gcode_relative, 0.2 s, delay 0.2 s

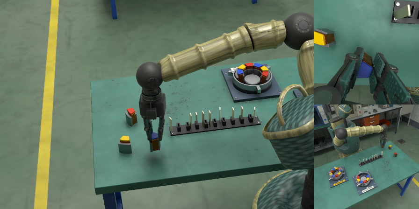R 649 83 99, -1 -1 -100, -63 -77 1, 23. Base. Camera -492 737 1234, 68 -40 -61, -54 -84 -6

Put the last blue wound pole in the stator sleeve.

G91 G1 X4.5 Y-44.7 Z12.8 A0.2 B0.3 C10.9 S0.0
